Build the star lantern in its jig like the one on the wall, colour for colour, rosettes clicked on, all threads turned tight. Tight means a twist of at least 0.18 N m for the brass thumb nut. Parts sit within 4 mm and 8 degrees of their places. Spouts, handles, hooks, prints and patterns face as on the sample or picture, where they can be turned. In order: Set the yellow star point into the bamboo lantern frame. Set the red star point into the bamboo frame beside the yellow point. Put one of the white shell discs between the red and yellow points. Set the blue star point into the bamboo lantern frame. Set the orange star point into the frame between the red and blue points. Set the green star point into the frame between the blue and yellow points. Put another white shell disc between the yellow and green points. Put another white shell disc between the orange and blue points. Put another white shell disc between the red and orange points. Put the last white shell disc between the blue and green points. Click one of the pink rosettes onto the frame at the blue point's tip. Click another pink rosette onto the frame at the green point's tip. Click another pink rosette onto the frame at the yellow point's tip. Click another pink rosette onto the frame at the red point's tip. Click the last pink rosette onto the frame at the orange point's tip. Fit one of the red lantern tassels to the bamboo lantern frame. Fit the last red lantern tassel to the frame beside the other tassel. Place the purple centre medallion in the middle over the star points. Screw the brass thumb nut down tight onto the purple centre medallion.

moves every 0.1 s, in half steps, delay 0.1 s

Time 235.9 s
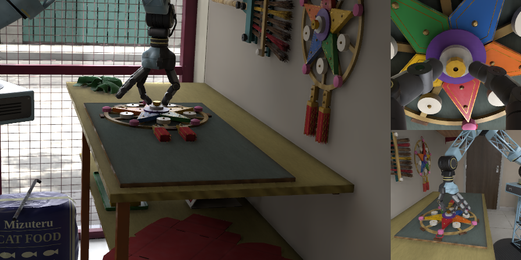C514 R476613785500600500400500497031t500472676i530625657m500526678r470624657e450477694

hold
R500500500500510500500
R499500502500516500500t500502500m500498500
R499500502500514500500t500505500m500495500
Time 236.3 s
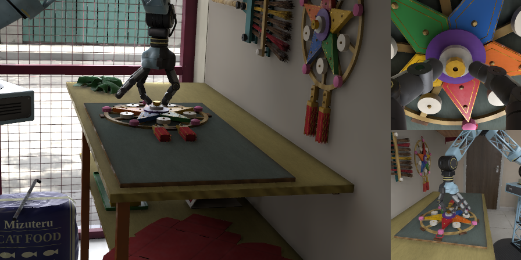C514 R476613785500600500400500501031t500472676i530625657m500526678r470624657e450477695

hold
Rt500505500m500495500
Rt500503499m500496499
Rt500512496i500495504m500482493r500496504
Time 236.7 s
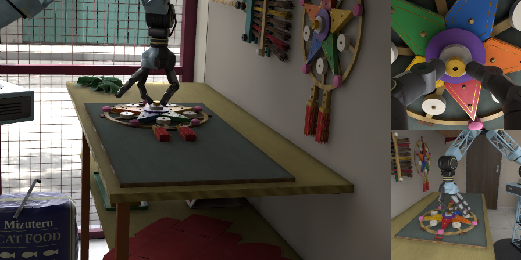C514 R476613785500600500400500505022t500476676i530625657m500521678r470624657e449476695

Rt500521491i500493506m500469485r500493506
Rt500524489i500493506m500465482r500493506
R500500500500504500500t500525489i500492506r500492506
R500500500500524500500t500524490i500492506m500466483r500492506
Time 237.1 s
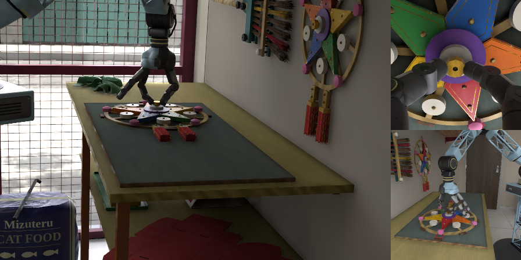C514 R476613785500600500400500506017t500478675i530618663m500519677r470618662e449476695

R500502500500550500500t500523490i500492506r500492506
R500502500500578500500i500492505r500492505e477486520
R500502500500594500500t500522491i500492505m500467484r500492505
R500502500500602500500i500492505r500492505
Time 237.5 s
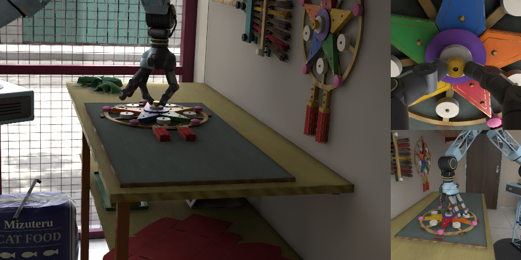C514 R476613785500600500410500544017t500478675i530608669m500519677r470608669e445474699

R500502500500604500500i500492505r500492505
R500502500500604500500
R500502500500604500500i500496502m500468485
R500502500500604500500
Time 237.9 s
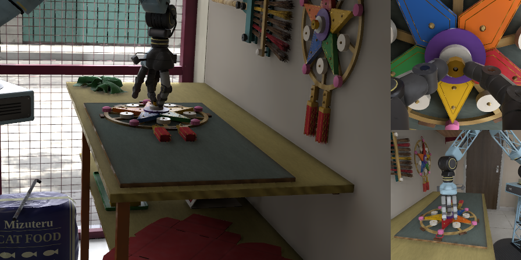C514 R476613785500600501463499593017t500478675i530600675m500519677r470600674e437470705

R500502500500604500500t500521491
R500502500498604499500i500499500
R500502500498604499500
R500502500500604500500i500498501e469494530
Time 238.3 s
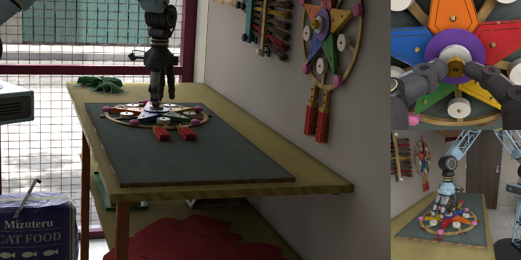C514 R476613785500600500535500594017t500478675i530598675m500519677r470599675e429467712

R500502500500604500500i500497501
R500502500500604500500
R500502500500604500500
R500502500500604500500
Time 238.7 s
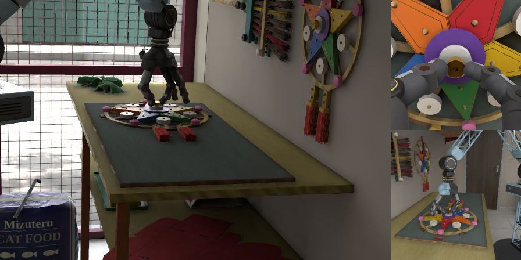C514 R476613785500600501589500546017t500478675i530595676m500519677r470599675e423466718

R500502500500604500500
R499502502500604500500
R500502500498598499500
R500502500498582499500
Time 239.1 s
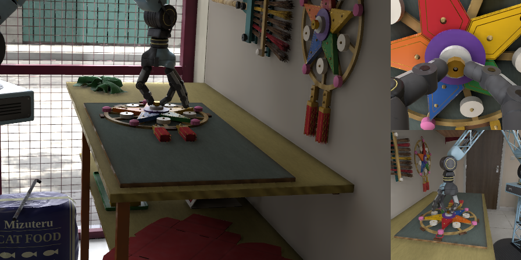C514 R476613785500600501597500475017t500478675i530595676m500519677r470599675e416466725

R500502500500558500500
R500502500500530500500
hold
hold
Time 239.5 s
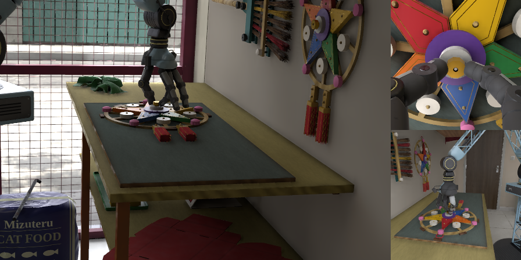C514 R476613785501600500583500444018t500478675i530595676m500519677r470599675e413466728

R500502500500524500500
R500502500500548500500e493502510
R500502500500560500500
R501502498499558502500
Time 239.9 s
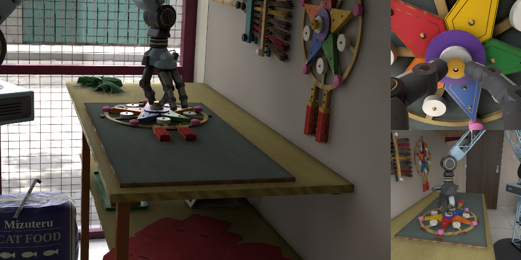C514 R476613785501600500570499429019t500478675i530595676m500520677r470599675e411466729

R499502497499538502500
hold
R495502497500504500500t500520492m500470486
hold
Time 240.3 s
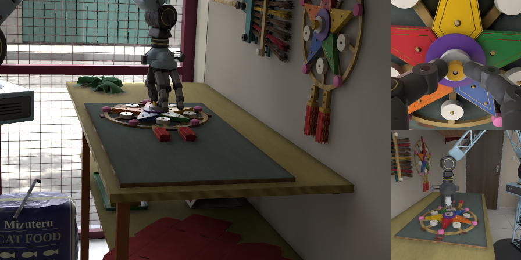C514 R477613785501600500553500415017t500478675i530595676m500519677r470599675e410467731

Rt500519493m500472487
R495502496501512503500t500518493
R494502495501534503500m500473488
R492502494500552500500
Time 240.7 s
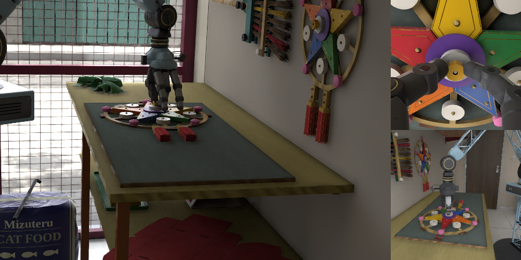C514 R477613785500600501548500412017t500478675i530595676m500519677r470599675e409467731

R491502496500558500500t500517493m500474488
R493502497499546502500
R496502498499524502500
Rm500475489
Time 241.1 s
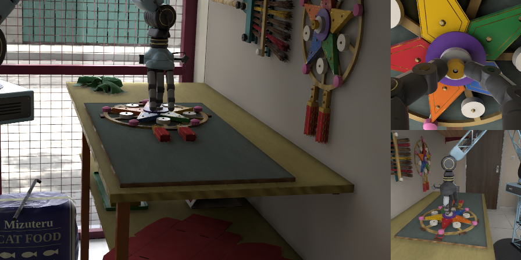C514 R476613785500600500516500401018t500478675i530595676m500519677r470599675e406467734

R496502498500502500500t500518493m500474488
hold
Rt500514495m500480492
Rt500505499m500493498
Rt500499500m500500501
Rm500501500
Rt500499500
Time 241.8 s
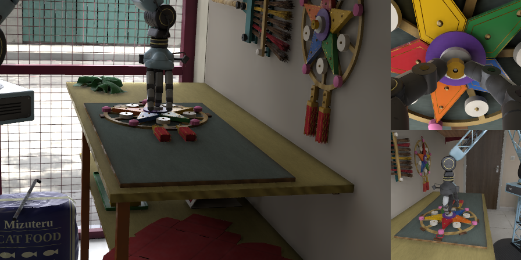C514 R476613785501600500514500401021t500476676i530595676m500520678r470599675e406467734

Rm500501500
Rt500498499m500503500
Rt500494499i500510495m500507500r500508495
Rt500493500i500517491m500509501r500514491
Rt500495500i500517490m500509501r500515490
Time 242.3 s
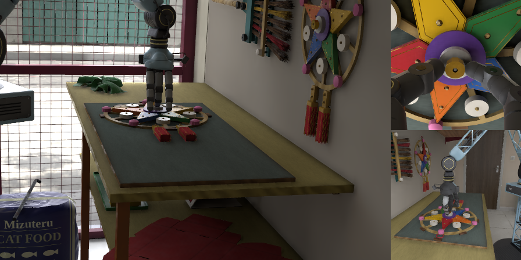C514 R476614785500600500514500401029t500471675i530603672m500524677r470605671e406467734

R500498500t500499501i500516489m500509502r500515489
R500482500i500514489m500504501r500513490
R499462497t500497500i500511492m500503500
R498446486t500494500i500507495m500504500r500506495
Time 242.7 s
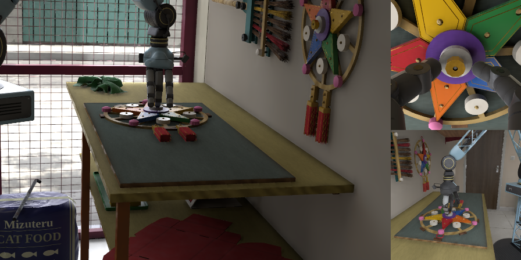C514 R476610785500600500514500401038t500470676i530621660m500531678r470622659e404466733

R496440472t500490500i500503497m500507500
R492440446t500489500i500501499m500510500
R487442419t500490500i500501499m500509500
R484446405i500504496
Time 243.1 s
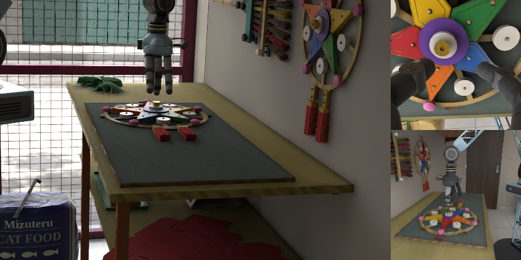C514 R474598774501600500515500401058t500459676i530622660m500540678r470624657e399457723

R484448405
R484450405i500503497
R485450403i500504496
R483448402
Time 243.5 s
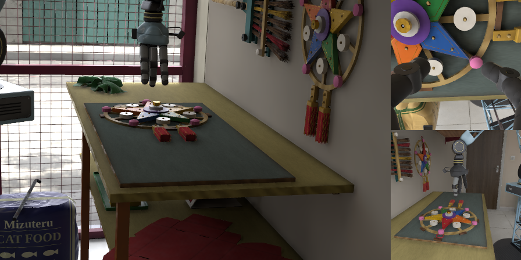C514 R471588755501600501515501401064t500456676i530622659m500543678r470624657e393447707

R485450407
R487460423
R490472445
R496486472i500504496
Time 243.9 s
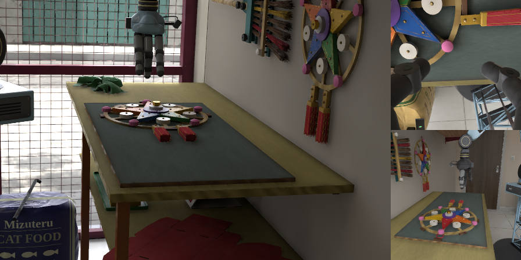C514 R469580739501600501515501401064t500455676i530622659m500543678r470625657e387441694

hold
hold
hold
R500498500
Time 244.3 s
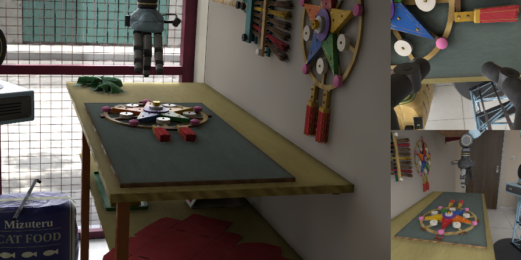C514 R468579738500600500515500401064t500455676i530622659m500543678r470625657e387441693

hold
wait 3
R501498498
hold
hold
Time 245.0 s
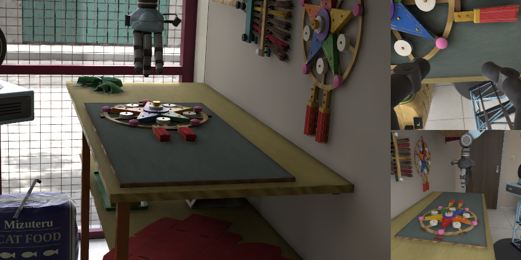C514 R468579738500600500515500401064t500455676i530622659m500543678r470625657e386441693

hold
hold
hold
hold
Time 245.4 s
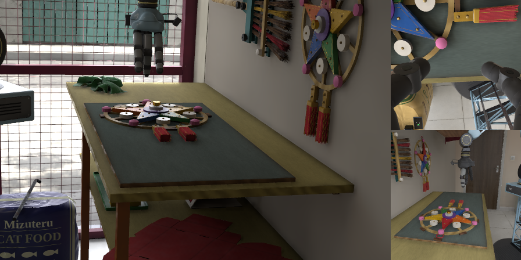C514 R469579738500600500515500401064t500455676i530622659m500543678r470625657e386441693

hold
hold
hold
hold
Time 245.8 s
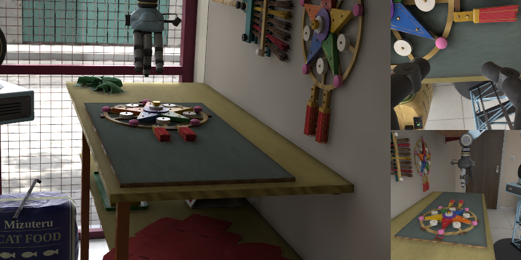C514 R469579738500600500515500401064t500455676i530622659m500543678r470625657e386441693

done
